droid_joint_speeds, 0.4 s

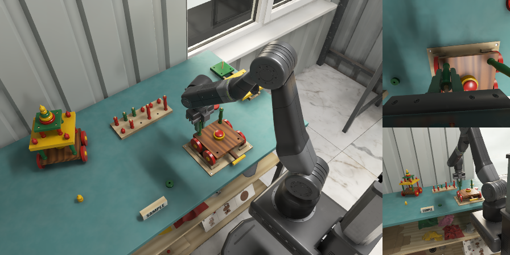R joints -16 34 92 0 54 20, 522 69 131, 0 0 -100, -6 -100 0, 18. Torso joints 446. Base. Camera -104 663 1131, 49 -43 -76, -66 -75 0

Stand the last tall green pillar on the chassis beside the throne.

[0.00, 0.03, 0.01, 0.00, -0.03, 0.00, 0.91, 0.000, 0.000, 0.000, 0.000]
